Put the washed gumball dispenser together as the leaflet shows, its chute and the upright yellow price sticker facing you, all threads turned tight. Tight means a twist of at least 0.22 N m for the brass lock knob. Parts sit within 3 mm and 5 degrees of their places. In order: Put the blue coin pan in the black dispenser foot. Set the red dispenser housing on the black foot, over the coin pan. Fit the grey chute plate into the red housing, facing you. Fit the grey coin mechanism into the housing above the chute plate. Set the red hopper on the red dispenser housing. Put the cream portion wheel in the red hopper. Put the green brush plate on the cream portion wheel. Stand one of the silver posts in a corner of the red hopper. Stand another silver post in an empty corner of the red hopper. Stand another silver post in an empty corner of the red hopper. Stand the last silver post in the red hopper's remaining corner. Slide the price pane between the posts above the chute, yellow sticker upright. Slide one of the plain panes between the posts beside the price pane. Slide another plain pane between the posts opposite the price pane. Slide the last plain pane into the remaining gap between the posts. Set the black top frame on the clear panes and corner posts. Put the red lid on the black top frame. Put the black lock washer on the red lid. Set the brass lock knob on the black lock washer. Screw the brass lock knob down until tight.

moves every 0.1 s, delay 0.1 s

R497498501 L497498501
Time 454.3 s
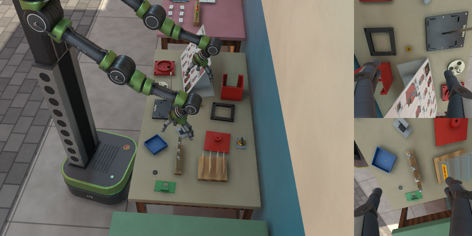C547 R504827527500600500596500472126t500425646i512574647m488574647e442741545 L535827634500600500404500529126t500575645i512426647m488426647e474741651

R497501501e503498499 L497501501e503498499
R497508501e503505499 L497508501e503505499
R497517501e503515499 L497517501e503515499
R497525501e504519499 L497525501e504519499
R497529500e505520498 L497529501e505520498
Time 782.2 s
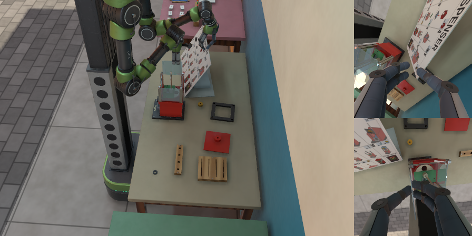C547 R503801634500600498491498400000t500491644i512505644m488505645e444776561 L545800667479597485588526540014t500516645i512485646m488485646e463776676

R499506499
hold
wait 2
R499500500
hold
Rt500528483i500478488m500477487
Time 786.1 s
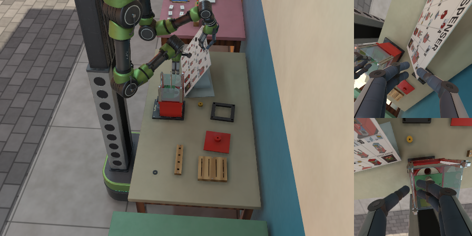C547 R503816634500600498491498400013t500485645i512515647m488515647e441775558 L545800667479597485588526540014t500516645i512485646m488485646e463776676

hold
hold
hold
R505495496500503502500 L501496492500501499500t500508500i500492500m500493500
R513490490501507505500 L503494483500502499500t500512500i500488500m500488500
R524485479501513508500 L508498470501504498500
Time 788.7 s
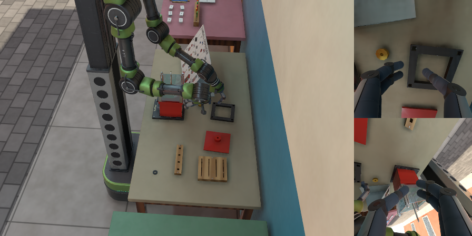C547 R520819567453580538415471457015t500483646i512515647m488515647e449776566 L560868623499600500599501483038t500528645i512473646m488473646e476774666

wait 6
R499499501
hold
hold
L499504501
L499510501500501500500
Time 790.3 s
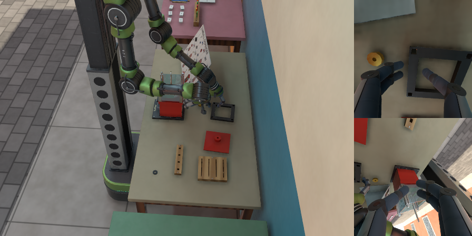C547 R520819568453580537415470457015t500483646i512515647m488515647e449776566 L560876623500600500598500482038t500528645i512473646m488473646e481772663

L499509501
hold
hold
hold
hold
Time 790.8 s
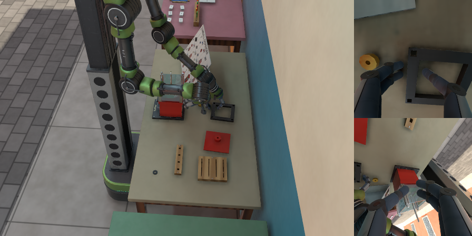C547 R520819568453580537415471457015t500483646i512515647m488515647e449776566 L560880623500600500598500482038t500528645i512473646m488473646e484771661

Lt500497500i500504500m500503500
Lt500496500m500504500
Li500504500
Lt500496500i500504500m500504500
Lt500496500i500504500m500504500
Lt500496500i500504500
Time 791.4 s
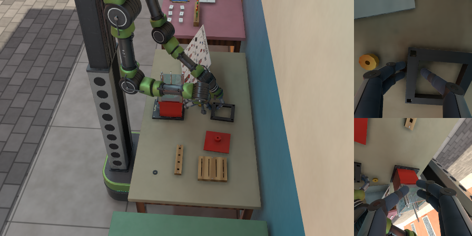C547 R520819568453580537415470457015t500483646i512515647m488515647e449776566 L560880623500600500598500482029t500524645i512477646m488477646e484771661

Lt500496500i500504500m500504500
Lt500496500i500504500m500504500
Lt500496500i500504500
Lt500496500i500504500m500504500
Lt500501500i500499500m500499500
Lt500489496i500509497m500508497
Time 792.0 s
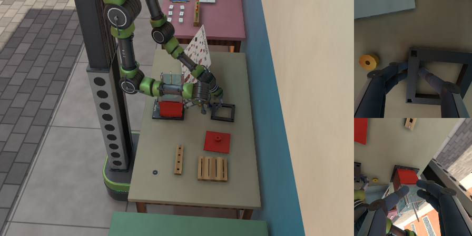C547 R520819568453580537415470457015t500483646i512515647m488515647e449776566 L560880623500600500598500482020t500519645i512482647m488482646e484771661

Lt500477489i500518493m500518493
Lt500469483i500525489m500524489
L499500500t500471484
L499500500m500524489
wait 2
L499495500
L498488500
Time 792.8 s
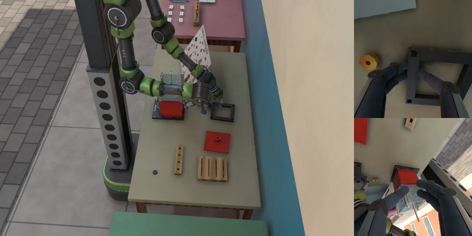C547 R520819568453580537415470457015t500483646i512515647m488515647e449776566 L560880623499600500598501482015t500516644i512483646m488484646e484771661

L493473499
L486458497501501499500
L477445495502501499500
L470438492
L466434492502500500500
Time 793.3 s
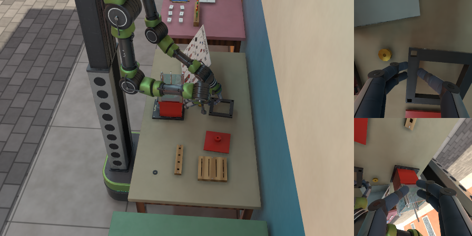C547 R520819568453580537415470457015t500483646i512515647m488515647e449776566 L556867622500600502598500481015t500516644i512483646m488484646e474774666

L463433492502500500500
L461434494502500499500
L459435496502500499500
L457436499502500499500
L456436502
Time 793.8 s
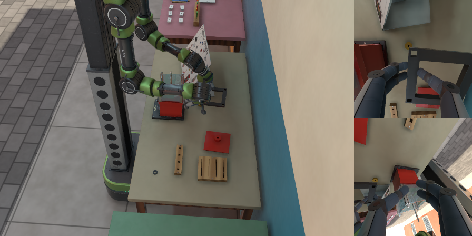C547 R520819568453580538415470457015t500483646i512515647m488515647e449776566 L542841620502600504598499481015t500516644i512484646m488484646e459776676

L455437506501499499500
L454439509501498499500
L453440512500497499500
L452442514
L450444515499497500500
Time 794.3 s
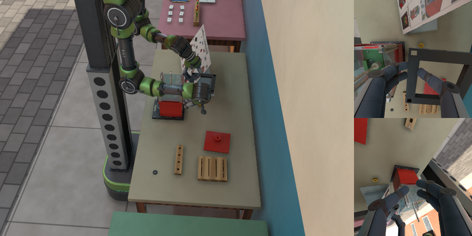C547 R520819568453580537415470457015t500483646i512515647m488515647e449776566 L524817622503600506598498483015t500516644i512484646m488484646e450775686

L447448515498496500500
L441455513497495500500
L435465509497495501500
L431481505497496502500
L430498502497496502500
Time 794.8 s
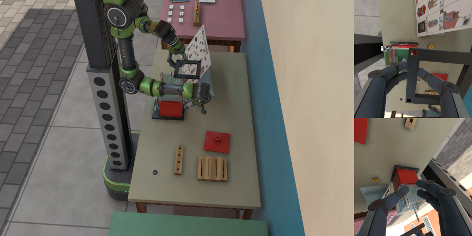C547 R520819568453580537415470457015t500483646i512515647m488515647e449776566 L502799627503600502599497488015t500516644i512483646m488484646e446772700

L440517500498497502500
L454531499498497502500
L472536498
L486533499
L494526499
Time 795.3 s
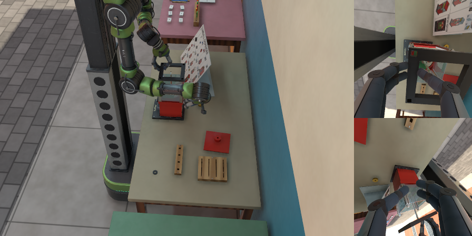C547 R520819568453580537415470457015t500483646i512515647m488515647e449776566 L482807627501600500600499492015t500516644i512483646m488484646e455769712

L497520500
L498514500
L499509500
L499505500
hold
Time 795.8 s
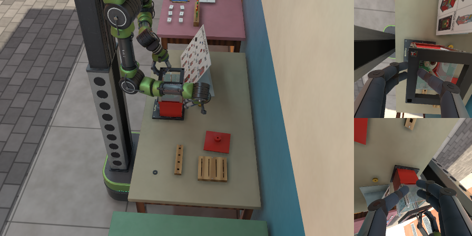C547 R520819568453580537415470457015t500483646i512515647m488515647e449776566 L482814627501600500600499492015t500516644i512484646m488484646e455768713

L499501500
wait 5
L499499499
hold
Lt500473486i500525489
hold
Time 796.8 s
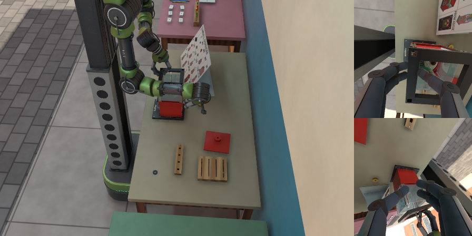C547 R520819568453580537415470457015t500483646i512515647m488515647e449776566 L482814627501600500600499492015t500516644i512483646m488484646e455768713

hold
L499501500
L498503500499501500500
L498504500499501501500
L498505501
L499505501
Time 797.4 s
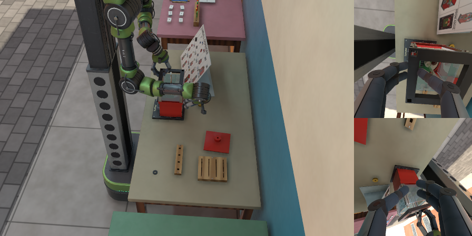C547 R520819568453580537415470457015t500483646i512515647m488515647e449776566 L481815626500600499600500491015t500516644i512484646m488484646e455768714

L499506500
L499506500
L499506500
L499505500
L499505500
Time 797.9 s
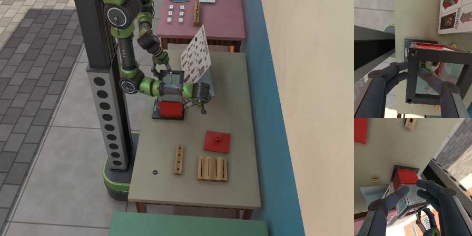C547 R520819568453580537415470457015t500483646i512515647m488515647e449776566 L481818627499600499600501491015t500516644i512484646m488484646e455768714

L499506500
L499506500
L499505500
hold
hold
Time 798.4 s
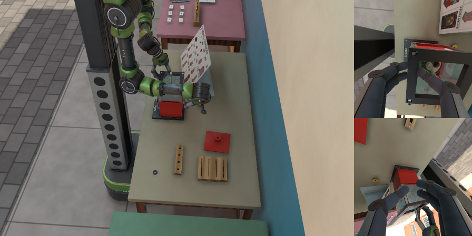C547 R520819568453580537415470457015t500483646i512515647m488515647e449776566 L481820627499600499600500491015t500516644i512484646m488484645e455768714

hold
L499501500t500485494i500513495m500513495
Lt500499500i500501500m500501500
Lt500501500i500499500m500499500
Lt500502500i500498500m500497500
Lt500503500i500497500m500497500
Lt500503500i500497500m500497500
hold
Lt500502500i500497500m500498500
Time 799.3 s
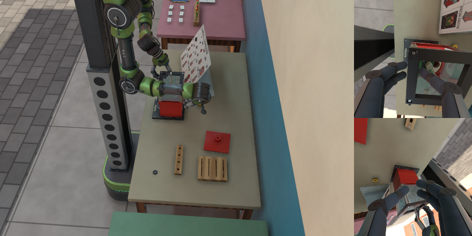C547 R520819568453580537415470457015t500483646i512515647m488515647e449776566 L481820627500600499600500491025t500521644i512479646m488479646e455768714

Lt500503500m500498500
Lt500503501m500498501
L499496500
L499489500i500499501
L499480500m500499500
L499473500i500499500
L499473500
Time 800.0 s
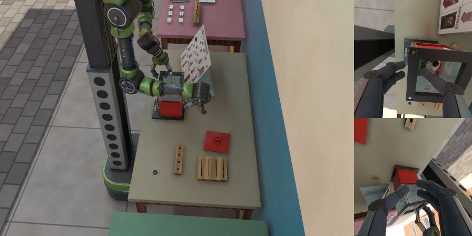C547 R520819568453580537415470457015t500483646i512515647m488515647e449776566 L481818627500600499600500491031t500525645i512476647m488477647e455768714

L499480500
L499488500
hold
hold
hold
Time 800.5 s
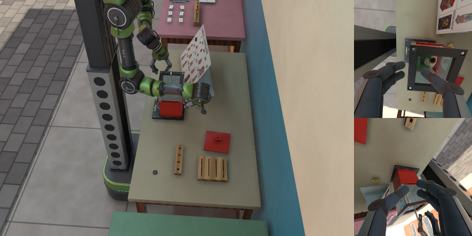C547 R520819568453580537415470457015t500483646i512515647m488515647e449776566 L481810626500600499600500491032t500525645i512476646m488476647e455768713

hold
R506503498t500492500i500508500m500508500 L500500509499496502500
R514508495t500484500i500516500m500517500 L502500520499492504500
R525517491498502497500t500480500i500521500m500521500 L505500534498486508500
R532527490495503495500 L508500544497481511500
R537535489491505490500 L509501550497477513500
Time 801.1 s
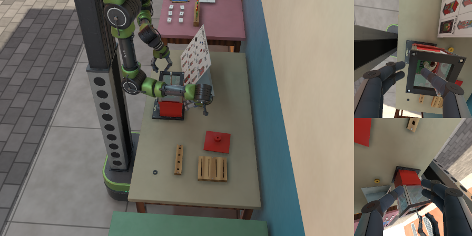C547 R523821566454580537415471457042t500470646i512528647m488529647e453776565 L482810631496600498600504498032t500525645i512476646m488476647e452766717

R539540490487506487500 L508501552496475514500
R539543489484508484500 L507501551496475514500
R539545489481509481500 L506501548496475514500
R540548489480510480500 L506501544497477513500
R541550489479510479500 L505502540497480511500
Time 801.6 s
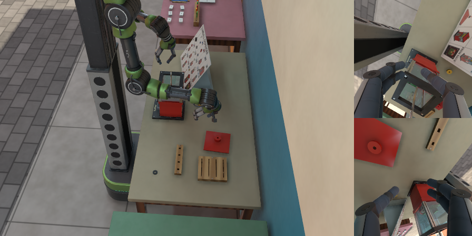C547 R539837562470592527407479469058t500462646i512537647m488537647e457776564 L485811651479597488593524529032t500525645i512476646m488476647e423759716

R540550490480510480500 L505506533498483509500
R537547491482509481500 L504512525498486507500
R531541493486507485500 L503515516499489506500
R525534495491504490500 L501515509499492504500
R517526496495502494500 L500511504500495503500
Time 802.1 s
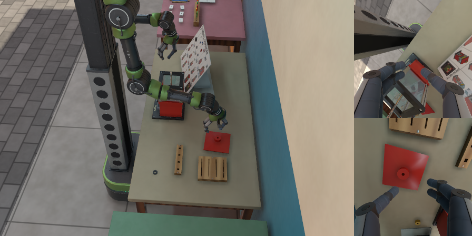C547 R555856558495600505401496484058t500462646i512537647m488537647e458775565 L487814663470593479580536548032t500525645i512476646m488476647e408759693

R511518497 L499507502
R505512498
hold
R501503500 L499500500
hold
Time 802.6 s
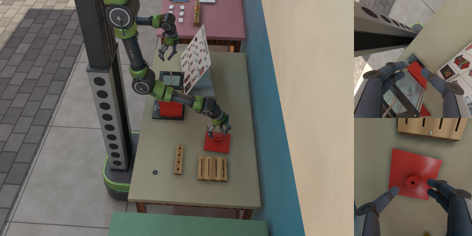C547 R560864556500600501401500486058t500462646i512537647m488537647e463775564 L487817664469592477577539551032t500525645i512476646m488476647e408760690

hold
hold
R499505500
R499511500499500500500
R499519500
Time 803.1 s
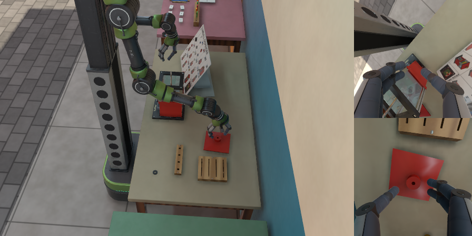C547 R560865557500600501401501486058t500462646i512537647m488537647e464775564 L487817664469592478577539551032t500525645i512476646m488476647e408760691

R499523500
R499520500
R500514500
R499508500
hold
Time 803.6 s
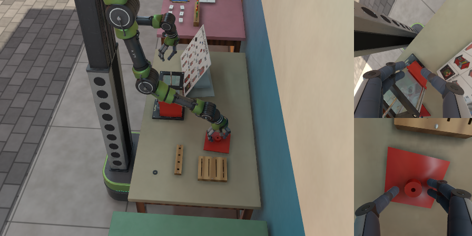C547 R560872556500600500401500486058t500462646i512537647m488537647e468774564 L487817664469592478577539551032t500525645i512476646m488476647e408760691

hold
hold
hold
Rt500509500i500492500m500492500
Rt500512500i500488500m500488500
Rt500513500i500488500m500488500
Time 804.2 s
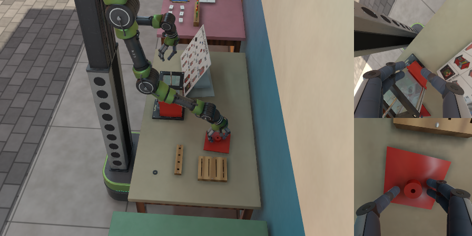C547 R560873556500600500401500486050t500466646i512534647m488534647e468774564 L487817664469592478577539551032t500525645i512476646m488476647e408760691

Rt500513500i500488500m500488500
Rt500506500i500489500m500489500
Rt500501499i500495500m500495500
Rt500509497i500495498m500496498
Rt500522491i500487495m500487495
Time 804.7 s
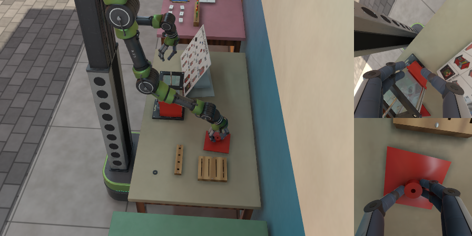C547 R560873556500600500401500486029t500476646i512522647m488521647e468774564 L487817664469592478577539551032t500525645i512476646m488476647e408760691

Rt500532484i500478491m500479491
Rt500534482i500474489m500475489
hold
Rt500531484m500474489
hold
Ri500474489
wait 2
R499494500
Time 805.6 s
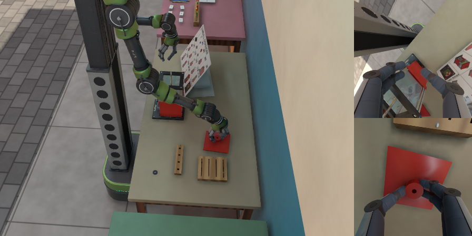C547 R560873556500600500401500486024t500480645i512522646m488521646e469774564 L487817664469592478577539551032t500525645i512476646m488476647e408760691

R498486500500499500500
R495471502500495500500
R490457505500490500500
R481444509500485500500
R473437512500482500500
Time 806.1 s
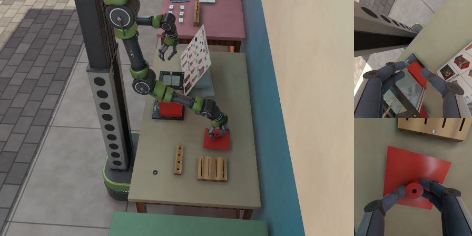C547 R559864557500600500402500480024t500480644i512522646m488521646e464775564 L487817664468592478577539551032t500525645i512476646m488476647e408760690

R466435516500480500500
R462436520500477500500
R460438524500474500500
R459440528501471500500
R459443531501468501500
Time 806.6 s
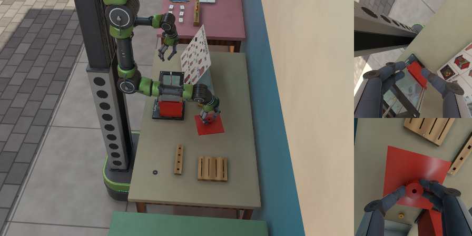C547 R546840564501600499412500452024t500480644i512522646m488521646e446776567 L487817664469592478577539551032t500525645i512476646m488476647e408760690

R460444534500466501500
R462445536500464501500
R465444537500463501500
R466444538501464501500
R466444539501466501500
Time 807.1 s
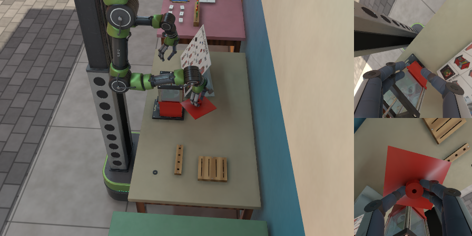C547 R531818578501600499443500418024t500480644i512522646m488521646e435775567 L487817664469592478577539551032t500525645i512476646m488476647e408760690

R465445541501469501500
R464447543500471501500
R463452546500473501500
R462457550500473501500
R461467554501474501500
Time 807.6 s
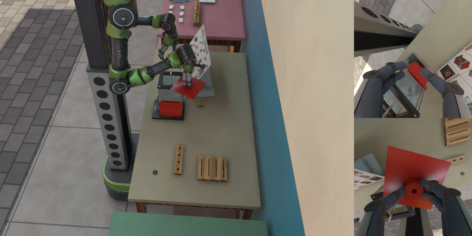C547 R517798594501600499480500402024t500480644i512522646m488521646e434775564 L487817664469592478577539551032t500525645i512476646m488476647e408760691

R459476557501474501500
R459487553501477501500t500530485i500473488m500474488
R460495547501480501500
R465502537501484501500
R471506527501487501500
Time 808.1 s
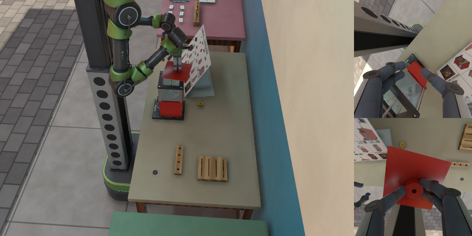C547 R502790614501600500512499401024t500480645i512521646m488521646e437775560 L487817664469592478577539551032t500525645i512476646m488476647e408760691

R480507518501490501500
R487507510500493501500
R493505505
R497503502500498500500
hold
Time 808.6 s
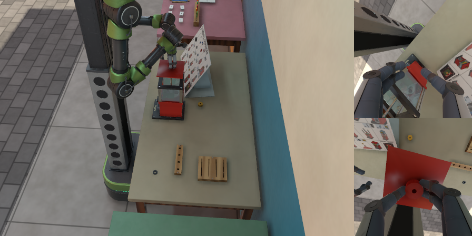C547 R495793620500600500523500403024t500480645i512521646m488521646e437775557 L487817664469592478577539551032t500525645i512476646m488476647e408760691

R499500501
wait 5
R500499499
hold
hold
hold
hold
R500501500500499500500
R499503500499498499500
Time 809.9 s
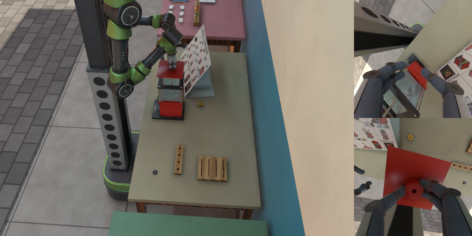C547 R495794620500600500523500403024t500480645i512521646m488521646e436775557 L487817664469592478577539551032t500525645i512476646m488476647e408760691

R499505501
R499506500
R499507500
R499507499t500530486
R500507500
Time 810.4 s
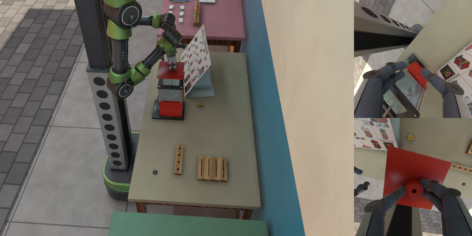C547 R495796620501600499525499403024t500480645i512521646m488521646e436774556 L487817664469592478577539551032t500525645i512476646m488476647e408760691

R500507500
R500507500
R499507500
R499506499
R499506500
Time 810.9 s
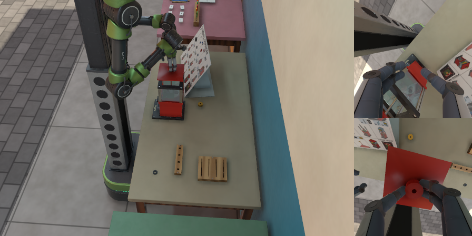C547 R495799620501600499525499403024t500480645i512521646m488521646e435774556 L487817664469592478577539551032t500525645i512476646m488476647e408760691

R500506500
R500507500
R500507500
R500507499
R500506499
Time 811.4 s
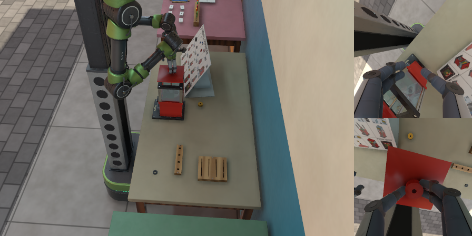C547 R495802620501600499525499403024t500480645i512521646m488521646e434774555 L487817664469592478577539551032t500525645i512476646m488476647e408760691

R499506500
R499506500
R499507500
R500507499
R500507499
